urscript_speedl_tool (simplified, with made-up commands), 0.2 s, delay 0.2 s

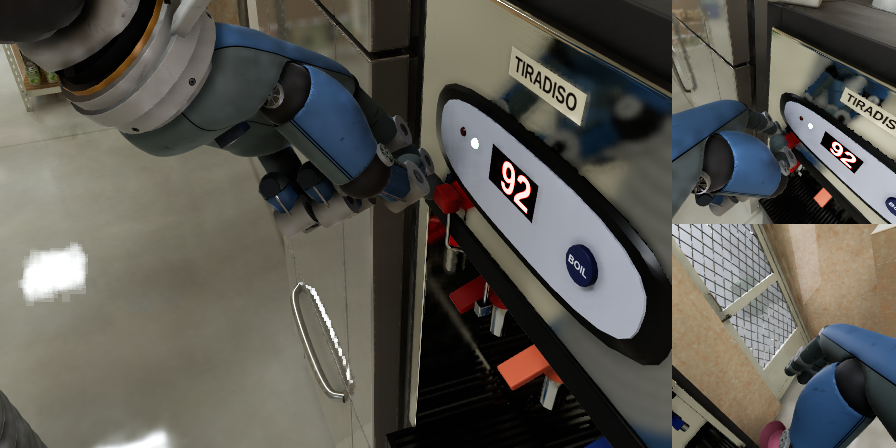R -209 303 23, 60 60 53, 61 8 -79, 154, tips 26 -17 196, 37 167 199, 7 168 200, -22 168 194. L 34 299 363, 52 82 -24, -15 -18 -97, 0, tips 56 -124 151, 51 -181 191, 9 -65 104, -18 -60 95. Camera 1497, -2 60 80, 100 4 0

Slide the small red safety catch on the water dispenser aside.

right: speedl(in_tool([-0.003, 0.004, -0.002, 0.00, 0.00, 0.00]), a=5)
right: rq_move(0)
right: set_thumb([0.000, 0.000, 0.000])
right: set_index([0.000, 0.000, 0.000])
right: set_middle([0.000, 0.000, 0.000])
right: set_ring([0.000, 0.000, 0.000])
left: speedl(in_tool([-0.140, -0.050, 0.027, -0.38, 0.47, -0.06]), a=5)
left: rq_move(255)
left: set_thumb([0.000, 0.000, 0.000])
left: set_index([-0.005, 0.006, -0.003])
left: set_middle([0.000, 0.000, 0.000])
left: set_ring([0.000, 0.000, 0.000])
